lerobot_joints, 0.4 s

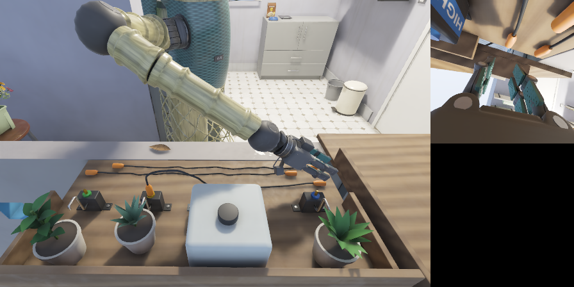R joints 114 45 42 96 21 -8 79, 907 -184 83, 57 65 -50, -76 65 -1, 40. Torso joints 677. Camera 1052 -733 559, -59 49 -64, 64 77 0
{"j1.pos": 113.8, "j2.pos": 44.8, "j3.pos": 41.7, "j4.pos": 96.1, "j5.pos": 20.9, "j6.pos": -8.1, "j7.pos": 79.3, "grip.pos": 36, "t1.pos": 676.9}

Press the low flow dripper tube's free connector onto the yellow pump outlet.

{"j1.pos": 113.5, "j2.pos": 44.9, "j3.pos": 42.0, "j4.pos": 96.0, "j5.pos": 20.9, "j6.pos": -8.0, "j7.pos": 79.1, "grip.pos": 23, "t1.pos": 676.9}
